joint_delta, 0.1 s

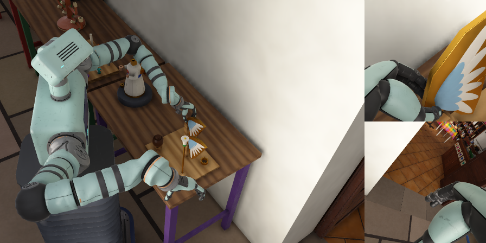R joints 42 128 -27 113 135 -67 36, 375 -423 490, 0 0 -100, 100 0 0, 81, tips 13 -10 103, 18 89 104, 3 90 105. L joints 68 58 -88 103 54 -72 132, 525 215 137, 9 -18 -98, -90 -44 0, 20, tips 13 -23 104, 20 -55 105, 5 -56 105. Torso joints 354. Base. Camera 221 -992 1433, 15 67 -73, 99 -15 6

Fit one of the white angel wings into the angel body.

R500500499500500500500500 L496496500496494502501494t500497500i500504500m500504500 B500500500
